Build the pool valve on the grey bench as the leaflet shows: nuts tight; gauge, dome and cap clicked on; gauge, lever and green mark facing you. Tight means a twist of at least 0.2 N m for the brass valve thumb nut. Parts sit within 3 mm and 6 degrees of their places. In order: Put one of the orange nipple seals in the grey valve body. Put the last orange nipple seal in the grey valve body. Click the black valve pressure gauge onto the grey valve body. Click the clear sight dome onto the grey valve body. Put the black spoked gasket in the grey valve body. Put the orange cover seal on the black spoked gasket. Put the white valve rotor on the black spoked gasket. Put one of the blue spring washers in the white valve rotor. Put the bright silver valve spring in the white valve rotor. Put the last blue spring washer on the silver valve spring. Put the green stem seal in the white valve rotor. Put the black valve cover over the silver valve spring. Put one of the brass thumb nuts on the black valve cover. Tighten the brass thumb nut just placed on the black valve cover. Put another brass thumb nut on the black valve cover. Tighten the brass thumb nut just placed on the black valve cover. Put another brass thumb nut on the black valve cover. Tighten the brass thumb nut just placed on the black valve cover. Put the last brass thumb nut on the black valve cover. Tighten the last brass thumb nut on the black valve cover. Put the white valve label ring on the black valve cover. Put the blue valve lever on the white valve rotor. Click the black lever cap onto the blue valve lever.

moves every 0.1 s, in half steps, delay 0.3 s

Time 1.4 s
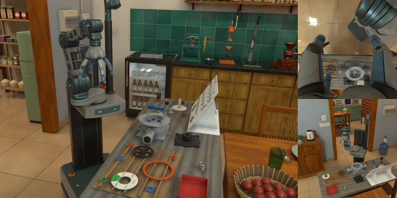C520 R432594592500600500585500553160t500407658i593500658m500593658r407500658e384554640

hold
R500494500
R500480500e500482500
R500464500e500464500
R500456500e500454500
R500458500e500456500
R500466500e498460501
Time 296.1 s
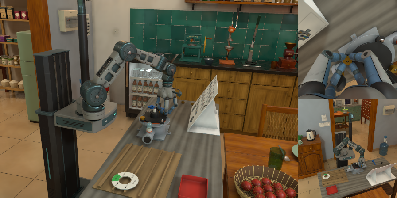C520 R532650604500600500401500513022t500480656i520500657m500520656r480500656e473556572

R500498502500622500500i488500494
R500498502500622500500t500506497
R500498502500622500500m500490495e496508500
R500498502500622500500
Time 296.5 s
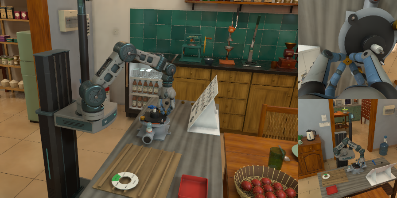C520 R532650604500600500449500586021t500480656i520500656m500520656r481500655e473557572

R500498502500620500500
R502498502500620500500
R502498502502622500500
R500498502502622500500
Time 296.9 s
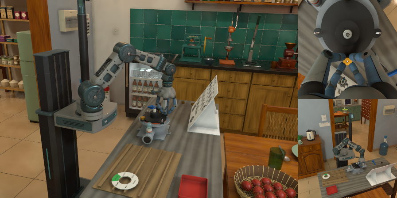C520 R532650603500600499524501597020t500480656i520500656m500520656r481500656e472558573

R502498502500622500500e496504498
R502498502500622500500
R502498502500622498500
R502498502500622498500
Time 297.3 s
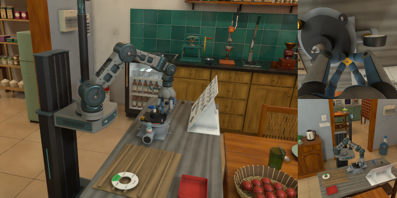C520 R532650603500600500595500532020t500480656i520500656m500520656r480500656e473558572

R502498502500622500500e496506498
R502498502502620500500i489499494r510499495
R502498502502620498500i489499495r510499495
R502498502500622498500i489499495r510499495
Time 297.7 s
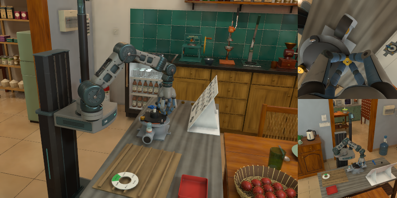C520 R532650604500600499584500445020t500480655i520500656m500520656r480500656e473558573

R502498502500622500500i489499495r510499496
R502498502500622500500i489499495r510499496e498506500
R502498502500622498500t500505498i489499495r510499496
R500498502500614498500i489499495r510499495
